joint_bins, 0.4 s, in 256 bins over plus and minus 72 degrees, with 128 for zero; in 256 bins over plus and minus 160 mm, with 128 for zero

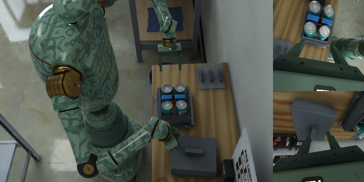R joints 26 47 -33 113 71 -90 39, 470 -258 163, 42 17 -89, -45 89 -4, 50. L joints 73 54 -92 117 97 -56 -7, 396 124 197, 9 -53 -84, -99 -15 -1, 84. Torso joints 445. Base. Camera 500 -828 1397, -17 55 -82, 98 16 -10

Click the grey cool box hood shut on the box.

126 115 130 118 98 132 158 117 125 157 130 142 140 128 107 195 128 128 128 128
